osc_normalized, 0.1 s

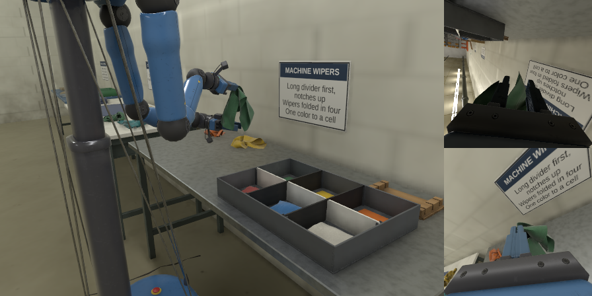R 515 78 361, 94 24 -25, 10 -88 -46, 2. L 543 102 174, 55 -83 -11, 83 55 0, 36. Base. Camera -281 -1105 512, 50 82 -29, 85 -53 -5

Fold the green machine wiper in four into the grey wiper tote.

[0.000, 0.000, 0.000, 0.000, 0.000, 0.000, 1.00, 0.008, -0.018, -0.002, 0.000, 0.000, 0.000, 0.24, 0.000, 0.000, 0.000]
